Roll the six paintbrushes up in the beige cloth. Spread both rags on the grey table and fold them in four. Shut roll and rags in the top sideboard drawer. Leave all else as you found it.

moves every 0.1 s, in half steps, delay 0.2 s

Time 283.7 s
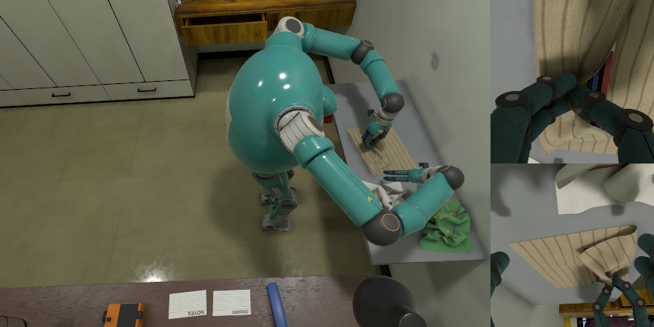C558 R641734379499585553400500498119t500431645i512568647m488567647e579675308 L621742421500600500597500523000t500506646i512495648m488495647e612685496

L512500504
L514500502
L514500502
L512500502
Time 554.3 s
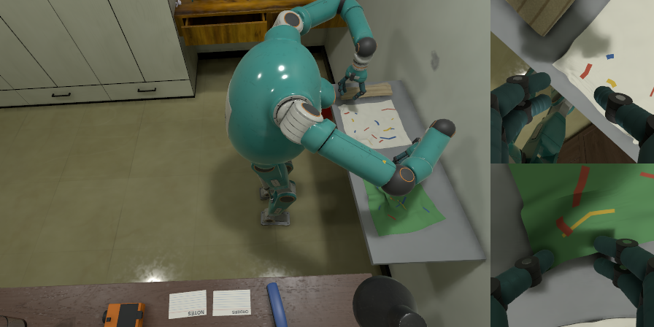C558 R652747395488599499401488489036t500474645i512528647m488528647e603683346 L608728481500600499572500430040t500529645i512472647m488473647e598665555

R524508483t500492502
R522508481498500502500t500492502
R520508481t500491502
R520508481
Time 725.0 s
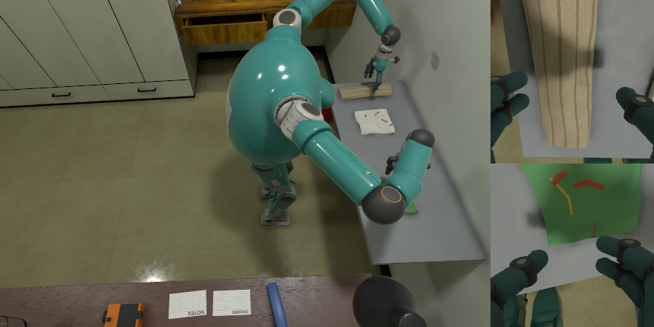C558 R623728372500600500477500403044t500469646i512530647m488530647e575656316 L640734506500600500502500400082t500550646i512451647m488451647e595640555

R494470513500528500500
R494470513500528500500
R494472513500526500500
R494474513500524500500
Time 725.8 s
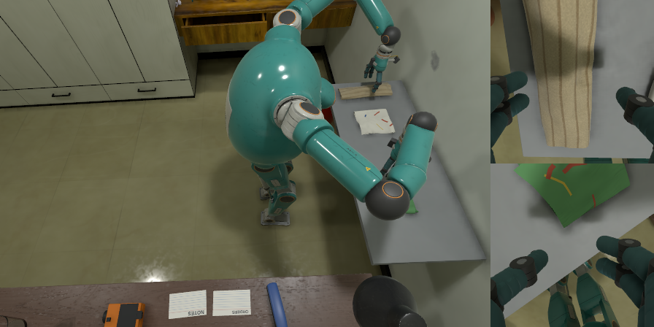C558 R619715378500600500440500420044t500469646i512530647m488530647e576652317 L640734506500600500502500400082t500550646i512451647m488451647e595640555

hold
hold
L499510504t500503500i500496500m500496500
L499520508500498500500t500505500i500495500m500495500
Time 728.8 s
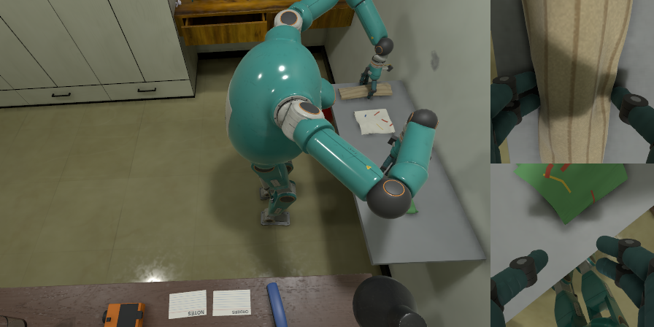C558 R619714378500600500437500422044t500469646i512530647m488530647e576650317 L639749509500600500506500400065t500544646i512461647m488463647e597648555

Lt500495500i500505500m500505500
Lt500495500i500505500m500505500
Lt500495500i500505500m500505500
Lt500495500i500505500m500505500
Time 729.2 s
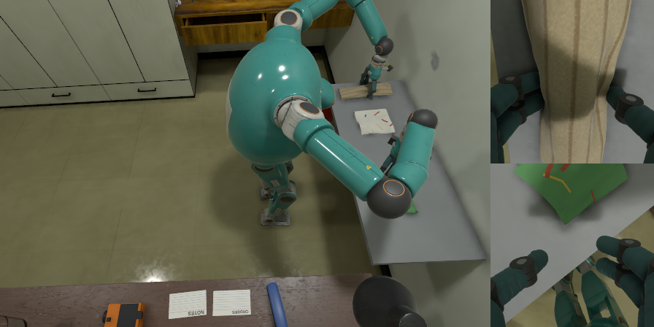C558 R619714378500600500437500422044t500469646i512530647m488530647e576650317 L639748509500600500506500400056t500539646i512466647m488467647e597648555

Lt500495500i500506500m500505500
Lt500499500m500506500
Li500506500m500506500
Li500506500m500506500
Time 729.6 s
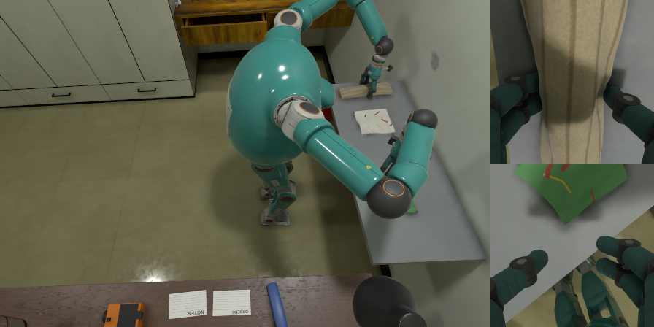C558 R619714378500600500437500422044t500469646i512530647m488530647e576650317 L639748509500600500506500400049t500537646i512471647m488471647e597648555

Li500506500m500506500
Li500506500m500506500
Li500506499m500506499
Li500507499m500506499
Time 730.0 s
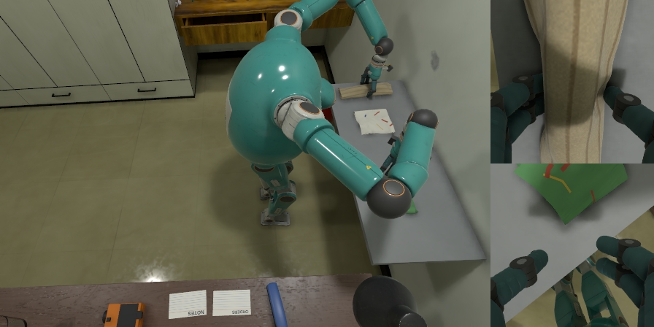C558 R619714378500600500437500422044t500469646i512530647m488530647e576650317 L639749509500600500506500400044t500538646i512477647m488477647e597648555

Li500506500m500506500
Li500505500m500505500
Li500506500m500505500
Li500506500m500506500
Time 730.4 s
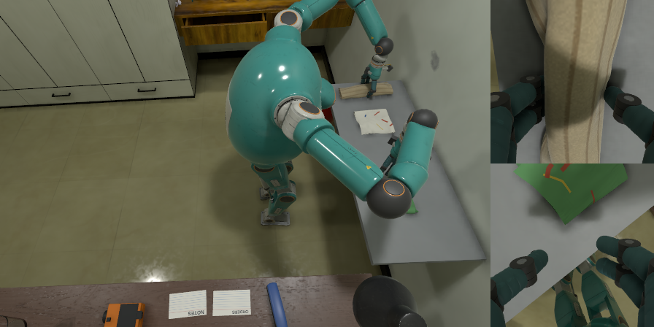C558 R619714378500600500437500422044t500469646i512530647m488530647e576650317 L639749509500600500506500400038t500538646i512483647m488483647e597648555

Li500506500m500506500
Li500507499m500506499
Li500507499m500506499
Li500507499m500506499
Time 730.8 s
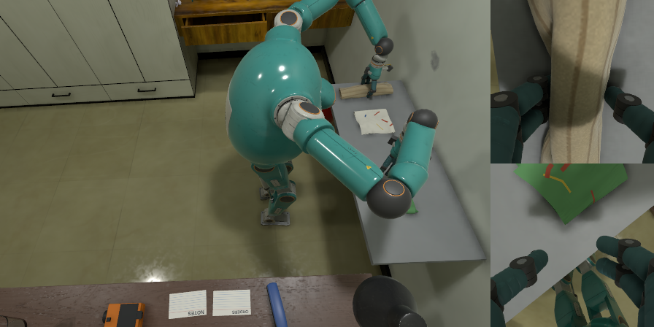C558 R619714378500600500437500422044t500469646i512530647m488530647e576650317 L639749509500600500506500400033t500539646i512489647m488488647e597648555

Li500506500m500505500
Li500506500m500505500
Lt500500499i500506499m500505500
Lm500506500
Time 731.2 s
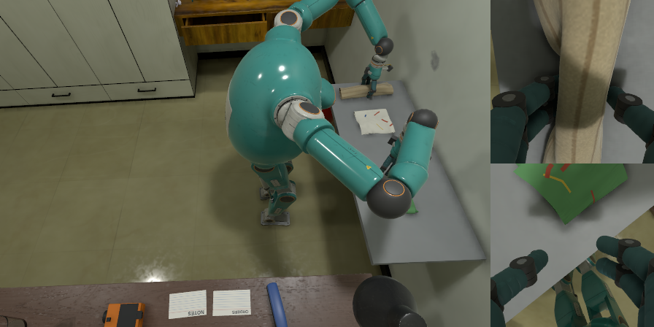C558 R619714378500600500437500422044t500469646i512530647m488530647e576650317 L639748509500600500506500400029t500540646i512494648m488493647e597648555

Lt500495499i500505497m500503498
Lt500489499i500507497m500505497
Lt500486498i500509495m500507495
Lm500507496
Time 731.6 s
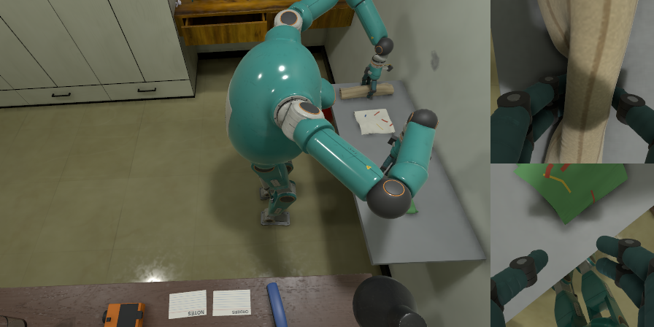C558 R619714378500600500437500422044t500469646i512530647m488530647e576650317 L639748509500600500506500400027t500541645i512497647m488497647e597648555

Lt500488498i500509496
Lt500489499
Lm500506498
hold
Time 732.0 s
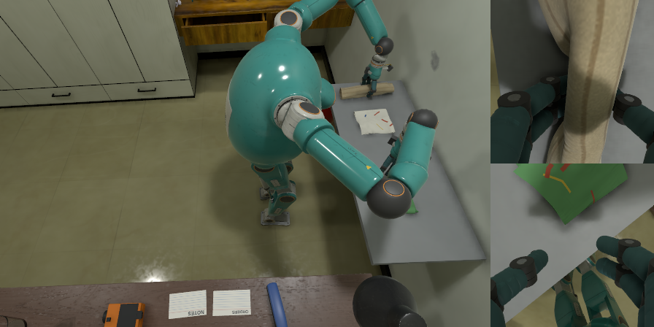C558 R619714378500600500437500422044t500469646i512530647m488530647e576650317 L639748509500600500506500400021t500537645i512499646m488498645e597648555

Li500508497m500507498
Lt500489498
hold
Li500509496m500508496
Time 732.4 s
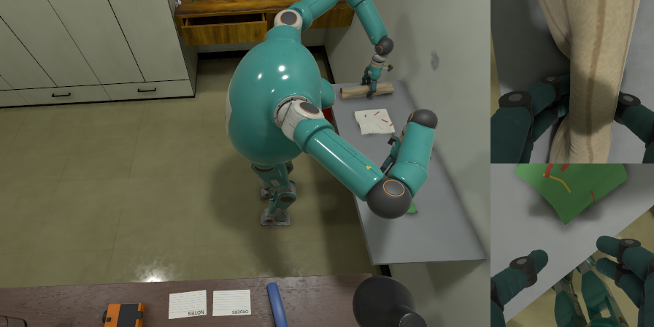C558 R619714378500600500437500422044t500469646i512530647m488530647e576650317 L639748509500600500506500400021t500536645i512499647m488498646e597648555

Lt500489498
hold
hold
hold
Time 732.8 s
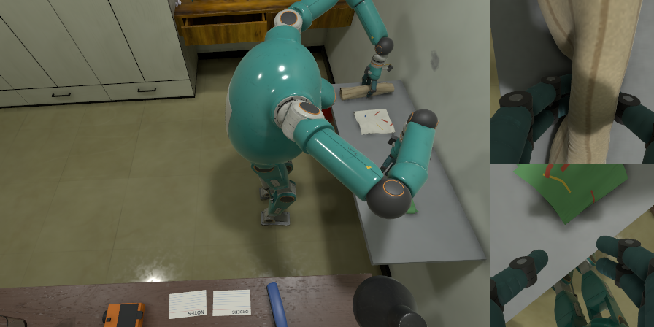C558 R619714378500600500437500422044t500469646i512530647m488530647e576650317 L639748509500600500506500400021t500536645i512499647m488498646e597648555

hold
hold
hold
hold
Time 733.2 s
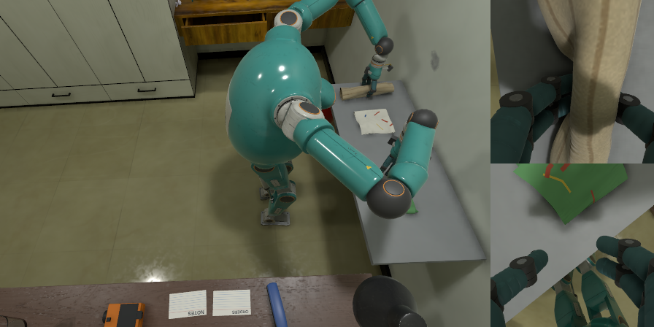C558 R619714378500600500437500422044t500469646i512530647m488530647e576650317 L639748509500600500506500400021t500536645i512499647m488498646e597648555

hold
hold
hold
hold
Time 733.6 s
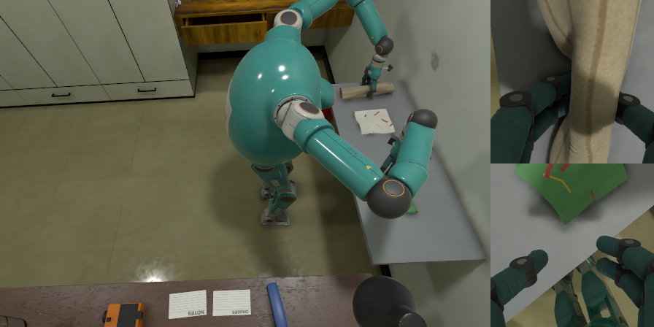C558 R619714378500600500437500422044t500469646i512530647m488530647e576650317 L639748509500600500506500400021t500536645i512499647m488498646e597648555

hold
hold
hold
hold
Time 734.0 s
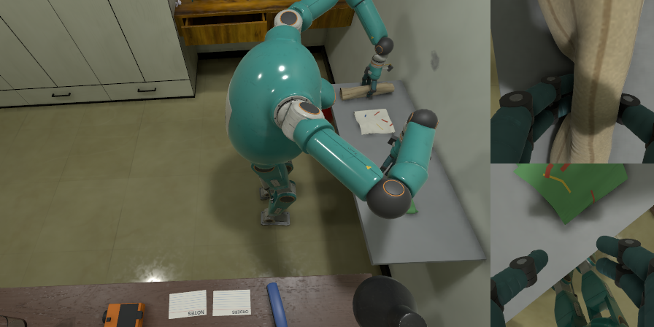C558 R619714378500600500437500422044t500469646i512530647m488530647e576650317 L639748509500600500506500400020t500536645i512499647m488498646e597648555

hold
hold
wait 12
L498494500
L498486500502500500500
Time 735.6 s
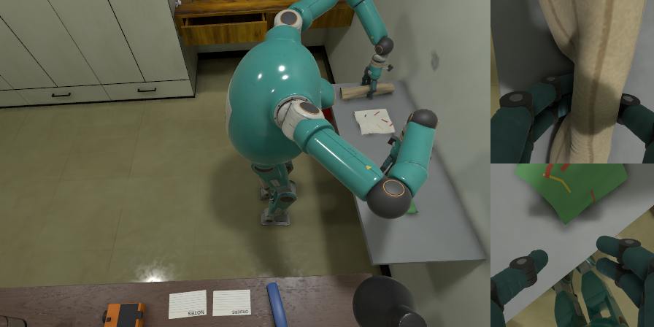C558 R619714378500600500437500422044t500469646i512530647m488530647e576650317 L639748509500600500506500400020t500536645i512499647m488498646e597648555

L500480500
L500478502m500509496e496482499
L500478502500498500500
L500476500
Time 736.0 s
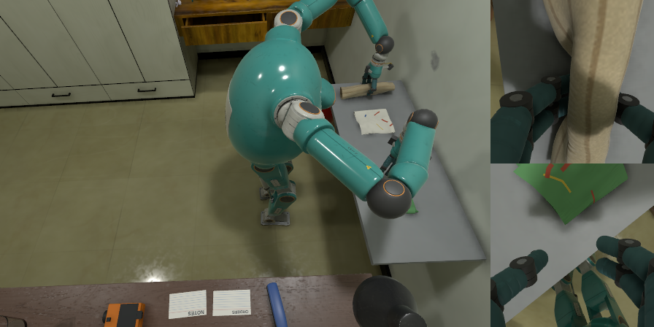C558 R619714378500600500437500422044t500469646i512530647m488530647e576650317 L639746509500600500506500400019t500535645i512499647m488498646e596646555

L498476498t500490498
L498474498
L498474498t500490499
L496474497t500490499
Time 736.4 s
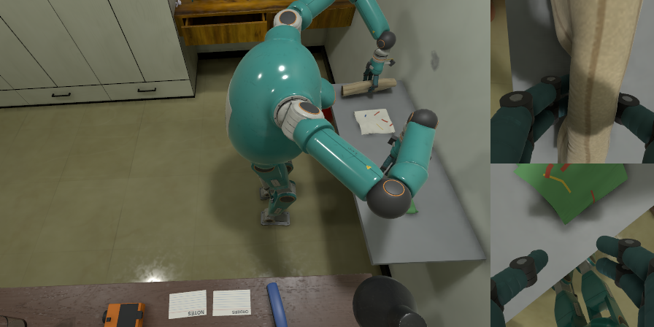C558 R619714378500600500437500422044t500469646i512530647m488530647e576650317 L639741509500600500507500400019t500535645i512499647m488498647e595643556

L491476495
L489476493
L489478493
L491478491
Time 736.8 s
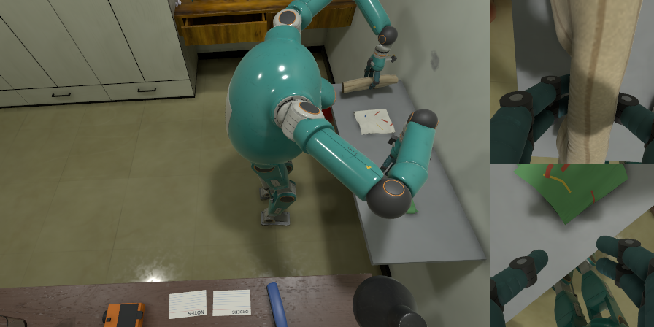C558 R619714378500600500437500422044t500469646i512530647m488530647e576650317 L638735508500600500507500400019t500534645i512499647m488498647e593640557

L491476491
L489476493
L489478493
L491480493
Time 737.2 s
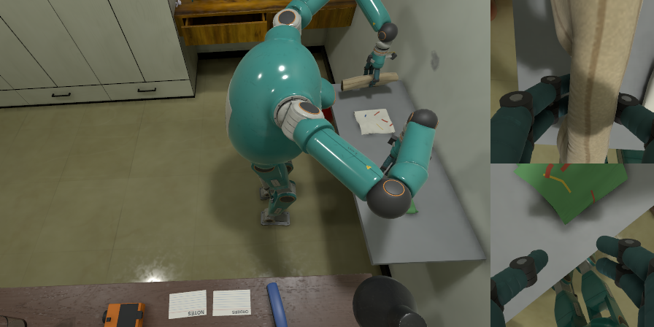C558 R619714378500600500437500422044t500469646i512530647m488530647e576650317 L635730506500600500507500400019t500534645i512499647m488498647e592638557

L491482493
L491482493
L491482493
L493482495
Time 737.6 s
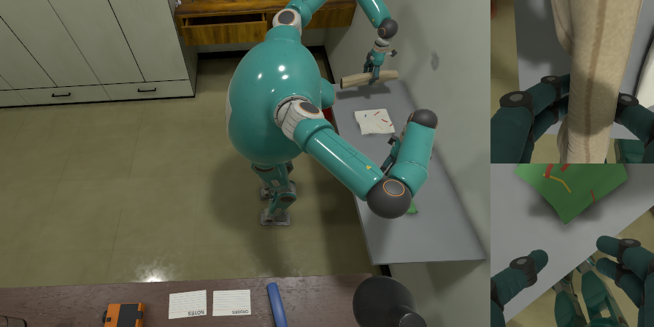C558 R619714378500600500437500422044t500469646i512530647m488530647e576650317 L633725505500600500507500400019t500534645i512499647m488498647e590635558

L496490497
hold
hold
hold
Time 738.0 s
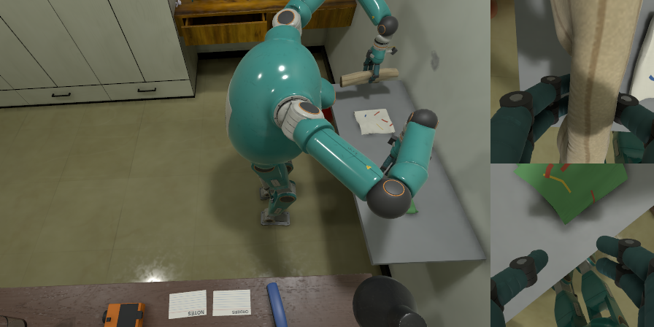C558 R619714378500600500437500422044t500469646i512530647m488530647e576650317 L632722504500600500507500400019t500534645i512499647m488498647e589634558

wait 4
B498500500
Lt500490498 B490502500
B479504500
R494498501 B468505500
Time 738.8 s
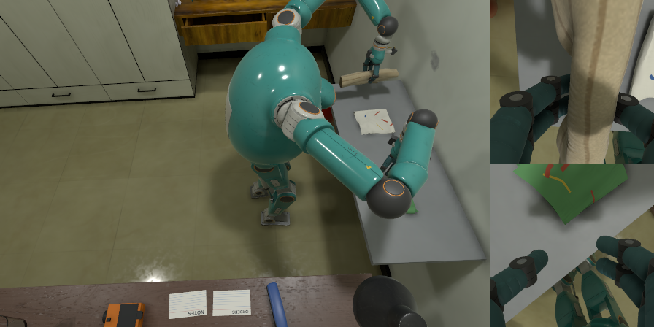C558 R619715378500600500437500422044t500469646i512530647m488530647e576650317 L631722504500600500507500400019t500534645i512499647m488498647e589634558

B458507500
B449508500
B442509500
B438510500
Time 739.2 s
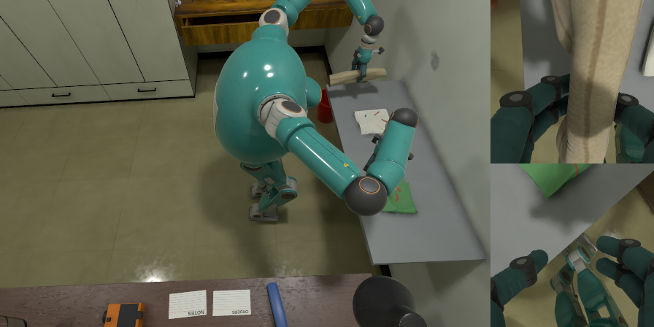C558 R603715381500600500437500422044t500469646i512530647m488530647e563650319 L616722506500600500507500400019t500534645i512499647m488498647e576634560

B436511500
B437511500
B439510500
B443509500
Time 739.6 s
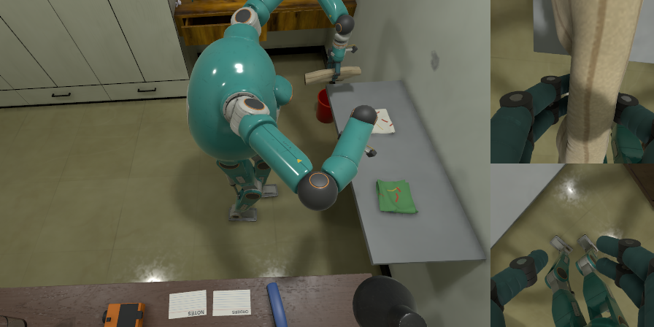C558 R576714385500600500437500422044t500469646i512530647m488530647e536650323 L588722510500600500507500400019t500534645i512499647m488498647e549634564

B449508500
B458507500
B468506500
B478504500
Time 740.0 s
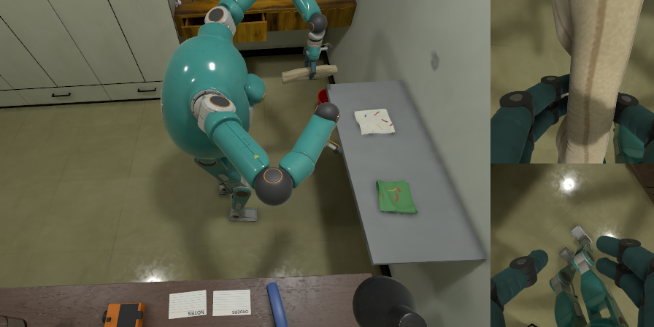C558 R551714388500600500437500422044t500469646i512530647m488530647e511650327 L564722513501600500507500400019t500534645i512499647m488498647e524634568

B489502500
B498500498
B500498493
B498497486
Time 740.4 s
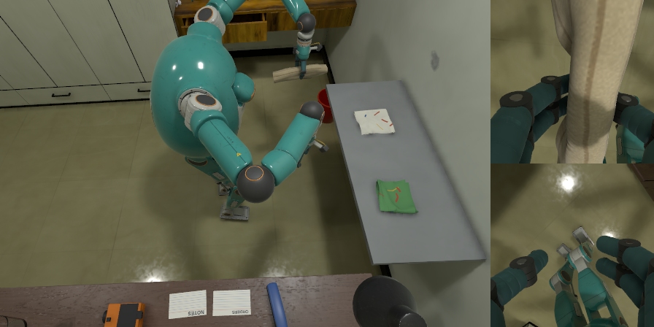C558 R543714390500600500437500422044t500469646i512530647m488530647e500650328 L555722515501600500507500400019t500534645i512499647m488498647e513634569

B495496479
B493495472
B491494466
B490493460
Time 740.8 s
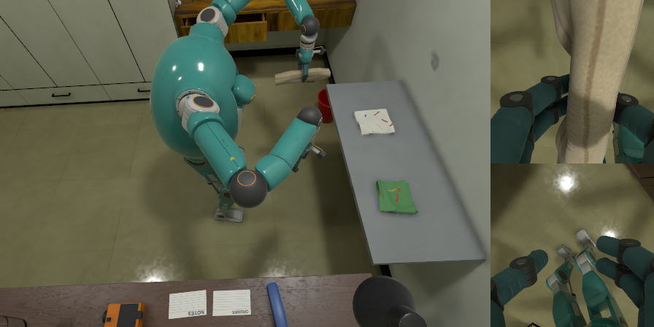C558 R539714384500600500433500426044t500469646i512530647m488530647e495650325 L558722508500600500502500400018t500534645i512499647m488498647e517634566

B490492454
B489491448
B487490443
B486489438
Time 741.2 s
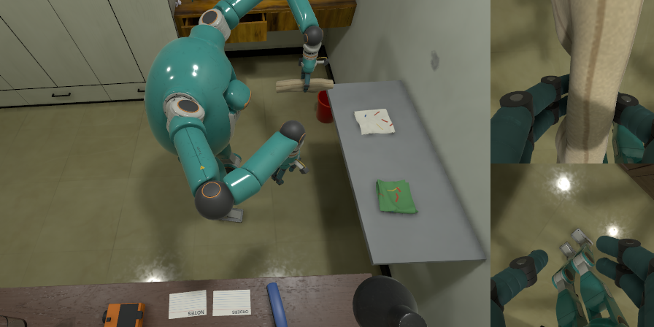C558 R525714370500600500424500435044t500469646i512530647m488530647e475650318 L559722491500600500490500401018t500534645i512499647m488498647e526634554

B485488434
B484487430
B483487426
B482487423
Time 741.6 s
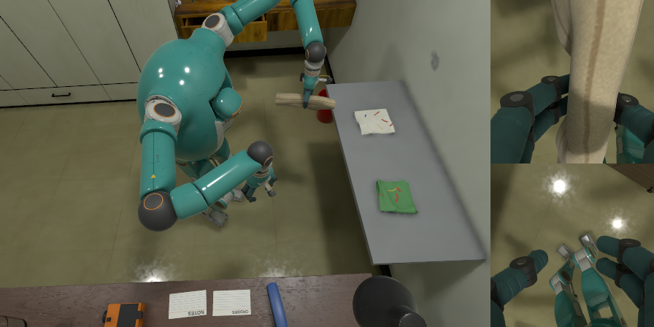C558 R500714353500600500413500451044t500469646i512530647m488530647e442650312 L557722465500600500471500404018t500534645i512499647m488498647e536634534

B482487421
B482486419
B481486417
R500500500 B481486416
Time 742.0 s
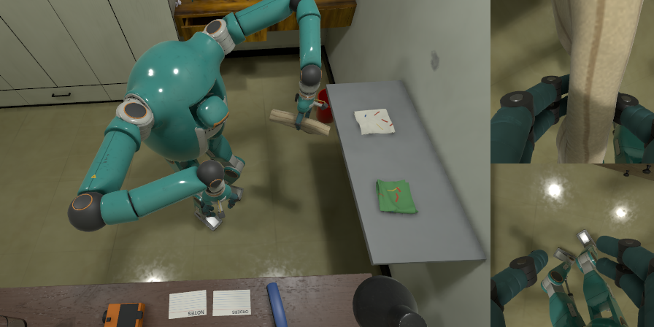C558 R466714339500600500404500473044t500469646i512530647m488530647e401650313 L548722434500600500449500414018t500534645i512499647m488498646e544634507

B481486416
B481485417
B481485418
B481486419
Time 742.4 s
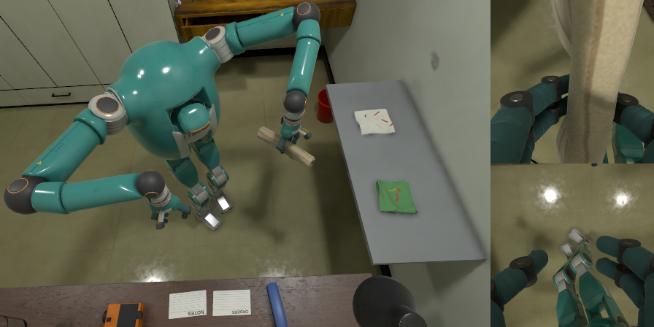C558 R427714333500600500400500498044t500469646i512530647m488530647e358650325 L531722405500600500429500430018t500534645i512499647m488498646e545634476

B482487420
B483487423
B483487426
B484487429
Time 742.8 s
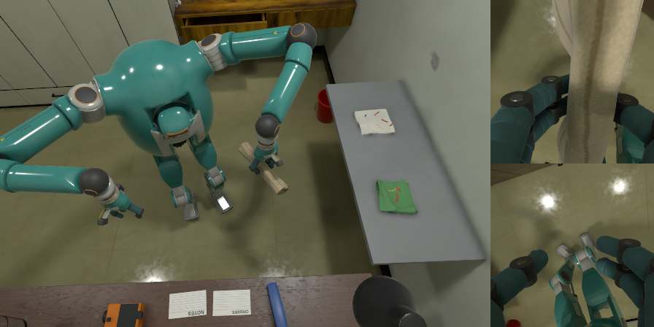C558 R389714338500600500403500523044t500469646i512530647m488530647e319650346 L507722381500600500414500450018t500534645i512499647m488498646e539634446

B485488433
B486489438
B487490442
B488491447
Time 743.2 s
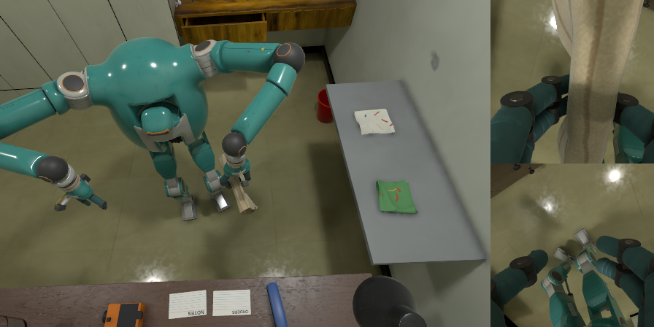C558 R358714349500600500410500543044t500469646i512530647m488530647e291650372 L483722366501600500405501469018t500534645i512499647m488498646e527634423

B489492453
B491493459
B492493465
B494494471
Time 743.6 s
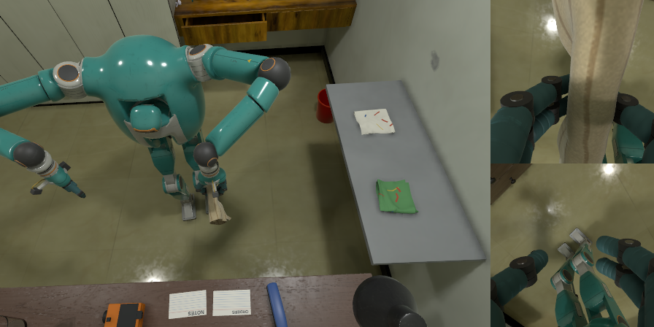C558 R337714361500600500417500556044t500469646i512530647m488530647e274650396 L463722359501600500401501484018t500534645i512500647m488498646e515634407

B495496478
B497498485
B498499491
hold
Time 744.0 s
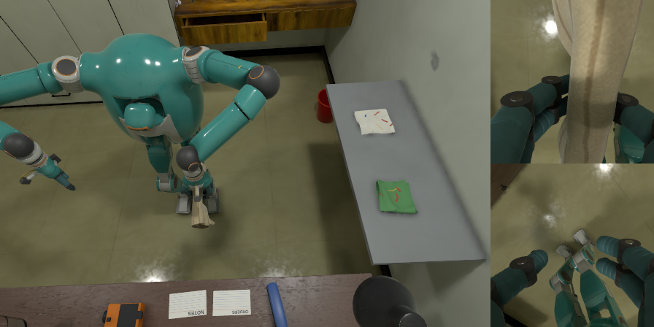C558 R327715368500600500422500563044t500469646i512530647m488530647e266650410 L452722356501600500400501492018t500534645i512500647m488498646e507634399

hold
hold
hold
hold
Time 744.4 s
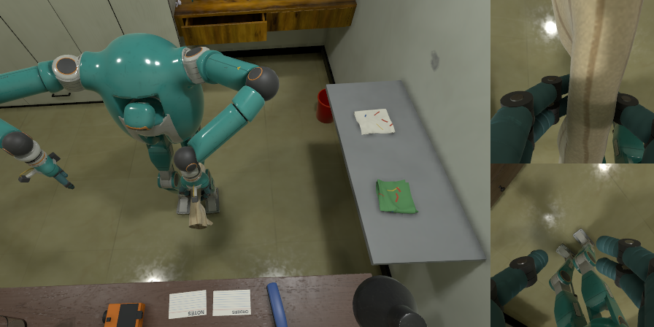C558 R326714369500600500423500564044t500469646i512530647m488530647e266650413 L452722356500600500400500493018t500534645i512500647m488498646e506634398

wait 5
R500502500 L500498500
R500508500e499512496 L500496500
R500512500502500500500e495522495
R500518500e495526491 L500498500e510510497
R500518500e495526493 Le512512498
